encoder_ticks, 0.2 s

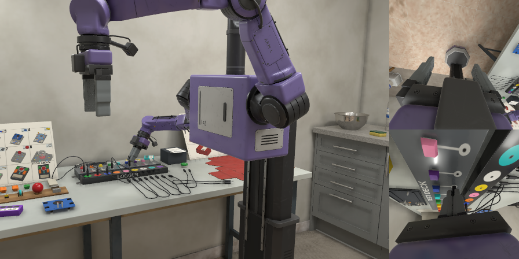R joints 130 136 68 61 -56 -95 -64, 140 -757 66, 53 12 -84, -30 95 -5, 5. L joints 156 0 15 79 22 -93 43, 537 150 429, 0 0 -100, 0 -100 0, 94. Torso joints 832. Base. Camera 722 899 503, -50 -85 -16, -87 50 1
3526,3601,2818,2740,1413,969,1325,5,3822,2044,2221,2947,2295,993,2538,94,832,0,0,2048

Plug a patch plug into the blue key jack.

3524,3600,2819,2741,1413,970,1326,17,3822,2043,2221,2948,2294,994,2538,94,833,0,0,2048
